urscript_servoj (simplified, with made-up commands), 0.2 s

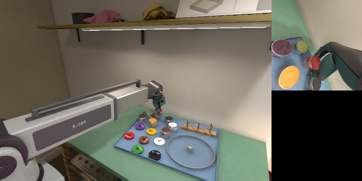R joints 26 87 181 17 -51 -49, 759 -294 78, 5 -22 -97, 98 21 0, 44, tips 16 15 122, 23 75 123, 6 73 123, -8 29 71, -16 30 61. Torso joints 654. Base. Camera -137 -440 586, 88 29 -38, 31 -95 -3
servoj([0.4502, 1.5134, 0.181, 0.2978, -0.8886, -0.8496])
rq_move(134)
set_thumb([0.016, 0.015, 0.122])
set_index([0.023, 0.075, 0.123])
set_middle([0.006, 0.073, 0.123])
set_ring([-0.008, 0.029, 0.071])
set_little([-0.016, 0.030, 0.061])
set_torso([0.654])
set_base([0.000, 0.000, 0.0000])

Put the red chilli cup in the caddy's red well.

servoj([0.3971, 1.5800, 0.166, 0.2399, -0.9361, -0.7521])
rq_move(174)
set_thumb([0.016, 0.035, 0.118])
set_index([0.023, 0.067, 0.123])
set_middle([0.006, 0.059, 0.119])
set_ring([-0.008, 0.028, 0.067])
set_little([-0.016, 0.031, 0.059])
set_base([0.000, 0.000, 0.0001])
